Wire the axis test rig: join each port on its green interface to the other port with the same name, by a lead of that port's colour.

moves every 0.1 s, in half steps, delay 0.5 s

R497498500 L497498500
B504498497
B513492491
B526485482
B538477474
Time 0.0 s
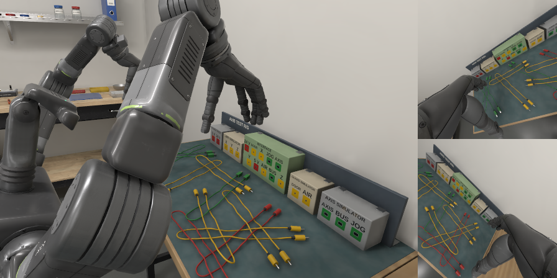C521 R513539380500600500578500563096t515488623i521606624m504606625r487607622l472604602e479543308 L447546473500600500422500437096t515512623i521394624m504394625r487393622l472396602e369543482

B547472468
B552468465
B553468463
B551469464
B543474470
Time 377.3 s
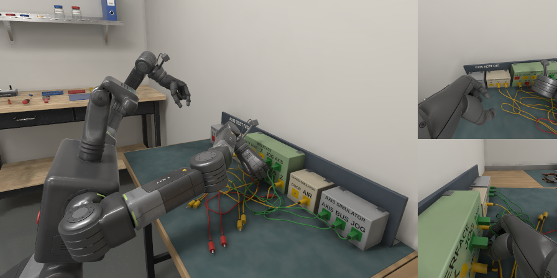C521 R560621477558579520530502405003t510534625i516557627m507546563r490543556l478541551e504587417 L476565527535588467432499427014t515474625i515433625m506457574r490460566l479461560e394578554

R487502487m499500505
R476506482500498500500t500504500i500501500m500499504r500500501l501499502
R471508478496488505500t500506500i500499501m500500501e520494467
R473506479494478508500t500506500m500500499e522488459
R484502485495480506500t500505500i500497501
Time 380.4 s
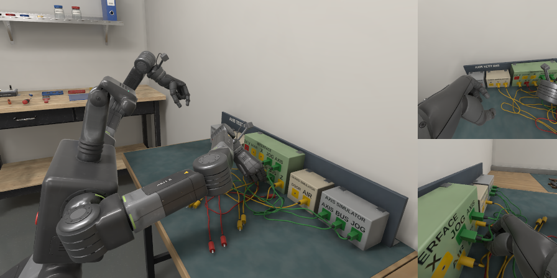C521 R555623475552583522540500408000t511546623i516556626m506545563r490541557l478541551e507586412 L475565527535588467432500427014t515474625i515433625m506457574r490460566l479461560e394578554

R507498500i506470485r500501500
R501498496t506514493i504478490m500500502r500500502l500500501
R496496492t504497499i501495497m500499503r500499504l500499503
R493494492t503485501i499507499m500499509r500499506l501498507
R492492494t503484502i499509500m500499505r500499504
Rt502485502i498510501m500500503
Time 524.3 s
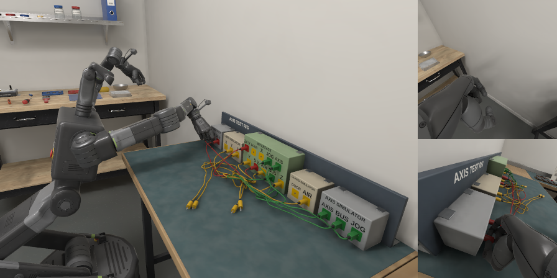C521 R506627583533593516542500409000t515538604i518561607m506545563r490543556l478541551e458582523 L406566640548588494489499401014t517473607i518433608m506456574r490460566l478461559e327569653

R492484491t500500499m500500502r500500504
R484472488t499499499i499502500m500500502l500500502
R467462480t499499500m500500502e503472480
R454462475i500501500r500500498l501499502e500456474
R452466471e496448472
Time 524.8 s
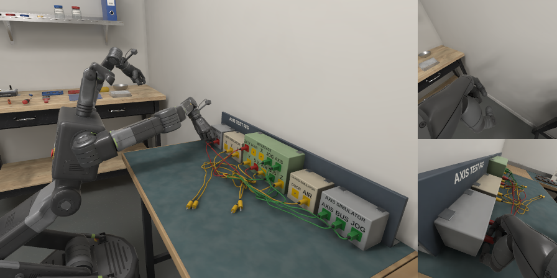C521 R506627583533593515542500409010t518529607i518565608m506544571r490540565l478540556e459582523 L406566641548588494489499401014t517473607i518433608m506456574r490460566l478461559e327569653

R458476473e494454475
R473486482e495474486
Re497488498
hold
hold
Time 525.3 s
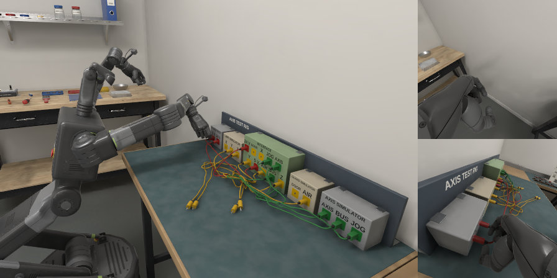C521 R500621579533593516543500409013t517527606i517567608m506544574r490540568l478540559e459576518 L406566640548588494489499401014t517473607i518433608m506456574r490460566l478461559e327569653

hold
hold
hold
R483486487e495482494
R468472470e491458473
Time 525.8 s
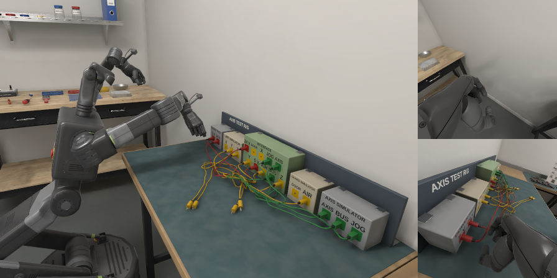C521 R495618576533593516542500409013t517527606i517567608m506544575r490540567l479539560e458570515 L406566640548588494489499401014t517473607i518433608m506456574r490460566l478461559e327569653

R460450444501494498500e483424444
R463440421501488498500e476408416
R473426401501482498500e466400390
R481424390501476498500e467416369
R487424386502472497500
R488424387504468495500e492482347
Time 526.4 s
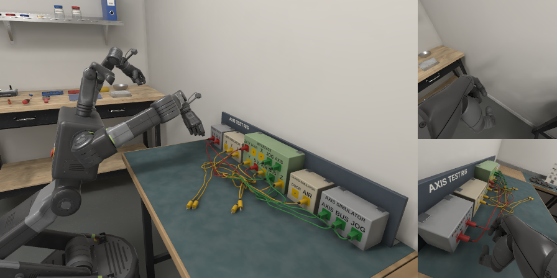C521 R493617575533593515543500409013t517527606i518567608m506544575r490540567l479539560e458566513 L406566640548588494489499401014t517473607i518433608m506456574r490460566l478461559e326569653

R488422385504466495500
R490424386504466495500
R490424386505466496500
R488424387505466496500e485560359
R489424390505470496500e493576378
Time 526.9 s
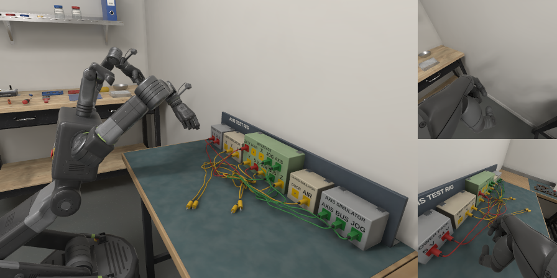C521 R485600552533592522557500418013t517527606i518567608m506544575r490540567l479539560e451546485 L406566640548588494489499401014t517473607i518433608m506456574r490460566l478461559e327569653

R491430394502474497500e496580404
R492438408502480497500e491562430
R493448424501484498500e492550448
R492458441501490498500
R495470458500494500500
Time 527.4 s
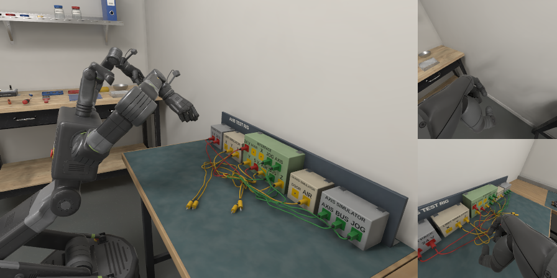C521 R482581525528589535578501438013t517527606i518567608m506544575r490540567l479539560e447552447 L406566640548588494489499401014t517473607i518433608m506456574r490460566l478461559e326569653

R496482476500496500500
hold
hold
hold
R498498499
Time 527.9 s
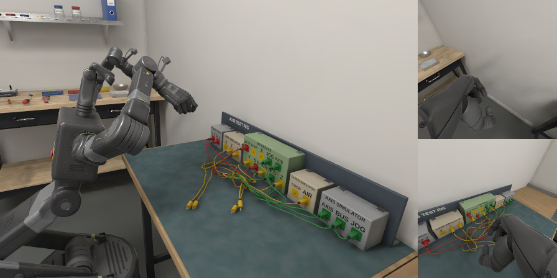C521 R480567504523588542588500452013t517527606i518567608m506544575r490540567l479539560e445566429 L406566640548588494489499401014t517473607i518433608m506456574r490460566l478461559e327569653

hold
B500497501
B499491502
B498483503
B498475503
B497468504
B497462506
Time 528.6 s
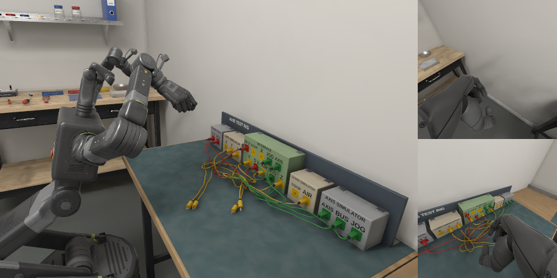C521 R480565501522588542588500453013t517527606i518567608m506544575r490540567l479539560e444567428 L406566640548588494489499401014t517473607i518433608m506456574r490460566l478461559e327569653

B496456507
B496450508
B495445508
B495441509
B494436510
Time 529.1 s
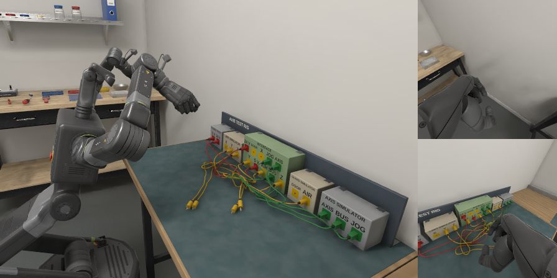C521 R484565494522588542589500454013t517527606i518567608m506544575r490540567l479539560e449568420 L408566632548588495490499401014t517473607i518433608m506456574r490460566l478461559e329569644

B494432511
B494429511
B494426511
B494423512
B494424512
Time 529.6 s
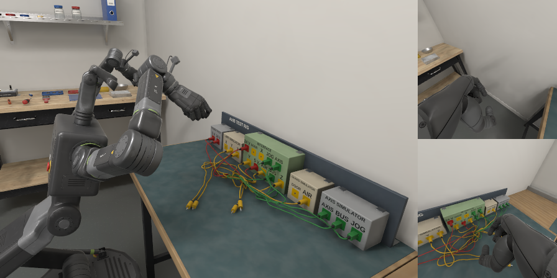C521 R493565477521588543590500456013t517527606i518567608m506544575r490540567l479539560e462567399 L415566613548588496492499400014t517473607i518433608m506456574r490460566l478461559e336569620

B494423512
B494424511
B494424511
B493425512
B494428511
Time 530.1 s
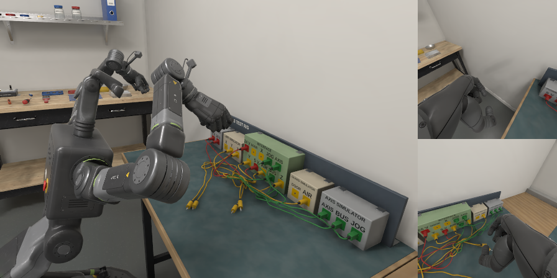C521 R511565446519588544592500460013t517527606i518567608m506544575r490540567l479539560e481567370 L426566579548588498497499400014t517473607i518433608m506456574r490460566l478461559e346569585

B494431510
B495435510
B495440510
B495444509
B495448508
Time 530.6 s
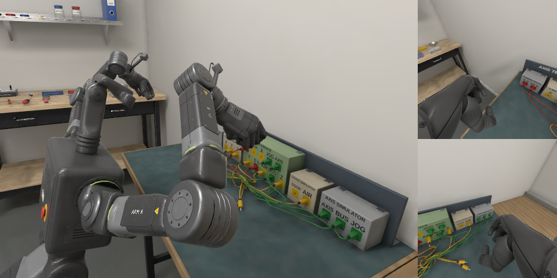C521 R528565420517588544593500464013t517527606i518567608m506544575r490540567l479539560e503567340 L439566549548588500500499400014t517473607i518433608m506456574r490460566l478461559e359569549

B496455507
B497461506
B497467505
B498473504
B498480503
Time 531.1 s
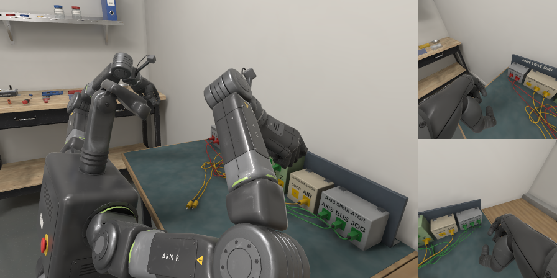C521 R547565393515588545595500468013t517527606i518567608m506544575r490540567l479539560e522567315 L452566519548588502505499400014t517473607i518433608m506456574r490460566l478461559e371569519

B499487502
hold
hold
hold
hold
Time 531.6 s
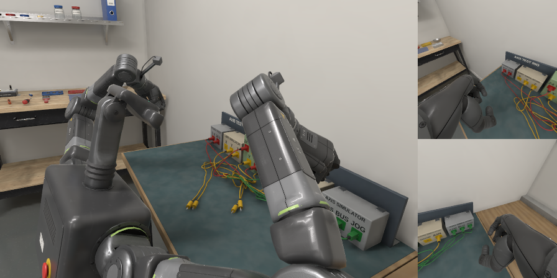C521 R556566380514588546595500469013t517527606i518567608m506544575r490540567l479539560e534567301 L459566504548588503506500400014t517473607i518433608m506456574r490460566l478461559e379569502

hold
hold
L514510485500508500500
L532524474500518500500
L556542460500534503500
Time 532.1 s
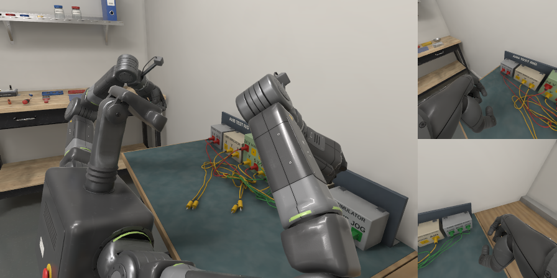C521 R558565378514588545595500470013t517527606i518567608m506544575r490540567l479539560e536567299 L461566501548588503507499400014t517473607i518433608m506456574r490460566l478461559e380569499

L572550449500546503500
L580556443500560503500
L582558439500568503500e520518513
L578556444502572504500
L576552445503572502500
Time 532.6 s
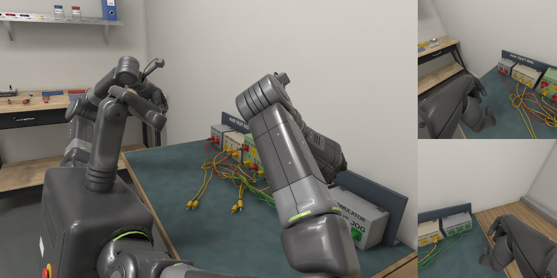C521 R558565377514588546595500470013t517527606i518567608m506544575r490540567l479539560e536567298 L462567499548588501504499400014t517473607i518433608m506456574r490460566l478461559e381570500

L572548449502572501500
L572550449502572501500
L572548452502572501500e555516514
L572548449504572501500
L572548449504572501500
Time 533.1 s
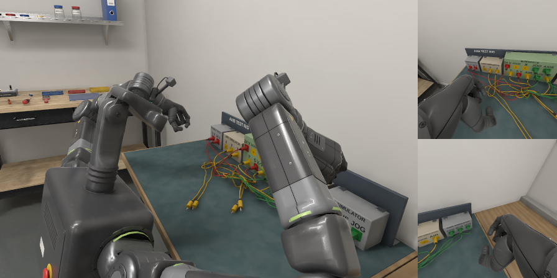C521 R558565377514588546595500470013t517527606i518567608m506544575r490540567l479539560e536567298 L482582484540589479455499411014t517473607i518433608m506456574r490460566l478461559e387573503

L574550446503572500500
L576552447503570500500
L576558445504570498500e605532498
L576566445504568498500e611538490
L573570445504564498500e613542481
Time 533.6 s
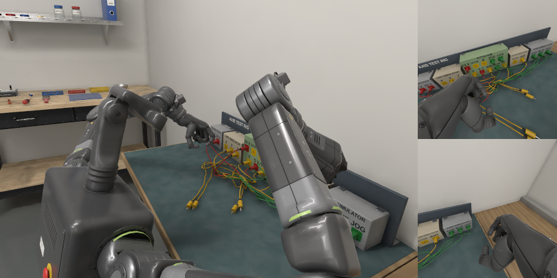C521 R558565377514588546595500470013t517527606i518567608m506544575r490540567l479539560e536567298 L499594472519591463412499452014t517473607i518433608m506456574r490460566l478461559e399577506

L562568452502552497500
L551562461502540497500
L535550471501526498500
L523534480501514498500
L511518489
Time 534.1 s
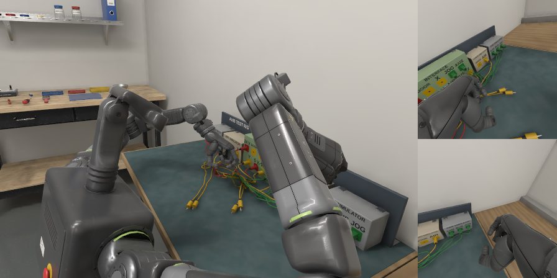C521 R559566377514588546595500470013t517527606i518567608m506544575r490540567l479539560e536567298 L517609458495592461401499511014t517473607i518433608m506456574r490460566l478461559e424585507

hold
L497498500500500500500
hold
hold
hold
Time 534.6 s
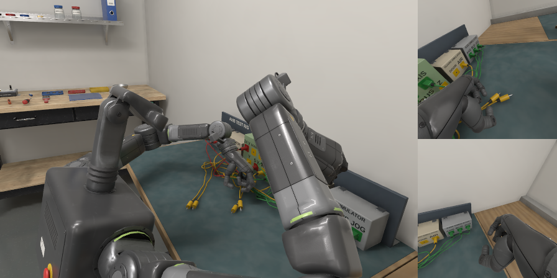C521 R559566377514588546595500470013t517527606i518567608m506544575r490540567l479539560e536567298 L529623449484593466409500541014t517473607i518433608m506456574r490460566l478461559e442594502

hold
hold
L497498500
hold
L498498503
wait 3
L489506479
L481516460
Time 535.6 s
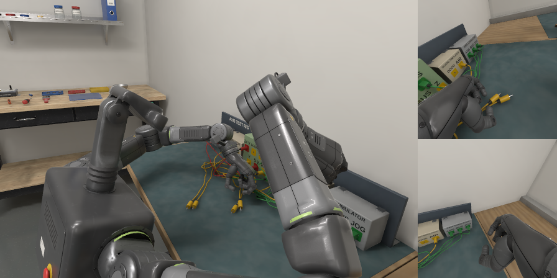C521 R559565377514588546595500470013t517527606i518567608m506544575r490540567l479539560e536567298 L530624449484593466409500541014t517473607i518433608m506456574r490460566l478461559e443594501

L475528448498502499500e495504504
L478536453
L484538468
L489534484
L492522497
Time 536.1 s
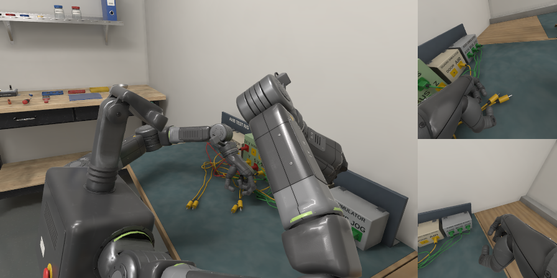C521 R559565377514588546595500470013t517527606i518567608m506544575r490540567l479539560e536567298 L529625447484593466409500541014t517473607i518433608m506456574r490460566l478461559e443594501

L492514501
L490516503
Lr500500501
Lt500496500i500504501
L496512502
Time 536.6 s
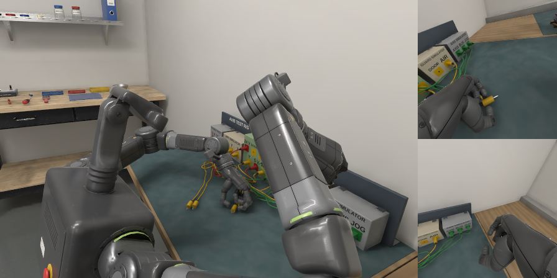C521 R559565377514588546595500470013t517527606i518567608m506544575r490540567l479539560e536567298 L525633439485593466409501542014t517473607i518433608m506456574r490460565l478461559e442597502

Lt500496500i500504501
Lt500497500i500504501
Li500504501
Lt500498500i500504501
Lt500497499i500505500
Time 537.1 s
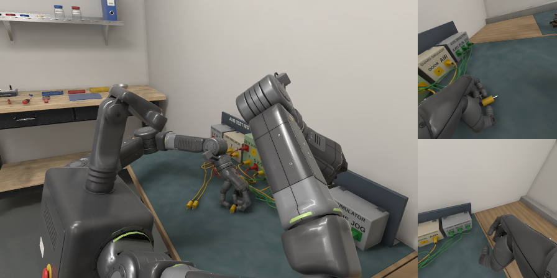C521 R558566377514588546595500470013t517527606i518567608m506544575r490540567l479539560e536567298 L525633439486593466409502542010t517471607i518436607m506456574r490460565l478461559e441597503

Lt500497500i500505500
Lt500499498i500503498
Lt500498498i500504497m500500498r500500499l501500499
Lt501497498i501505497r500500498l501500498
Lt501496499m500500497r500500498
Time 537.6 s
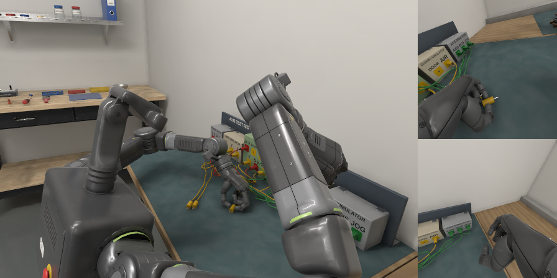C521 R559566377514588546595500470013t517527606i518567608m506544575r490540567l479539560e536567298 L525633439486593465409502542004t517467607i519440608m506456574r490460565l478461559e441598503

Lt501495498r500500498l500500498
Li500505498m500500498
Lt500494497i500506498m500500498r500499498l500499498
hold
Lt500493497i501507497m500500498
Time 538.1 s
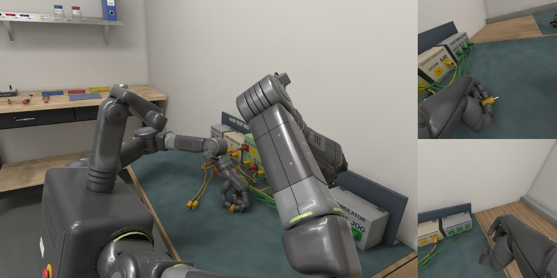C521 R558565377514588546595500470013t517527606i518567608m506544575r490540567l479539560e536567298 L525633439486593466409502542003t518467606i519442607m506456572r490459564l479461558e441598503

Lt501492496i502508496r500500499l500500499
hold
Lt501491496i501509496m500500499l500500499
Lt501490495m500500498r500500499l500500499
Lt501489495i501510495
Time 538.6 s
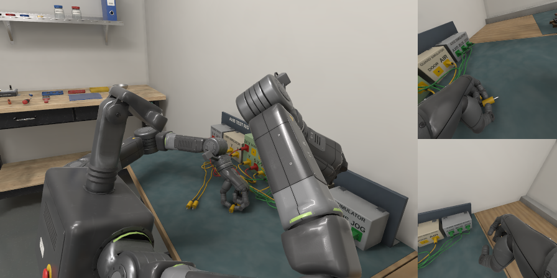C521 R558565377514588546595500470013t517527606i518567608m506544575r490540567l479539560e536567298 L525633438486593466409502542003t517466606i518442608m506456569r490459561l479460555e441598503

hold
Lt501488494i502511494m500500499r499499499l500499499
hold
L494502501t501487493i502512493m501500498r500499499l500499499
L494494498
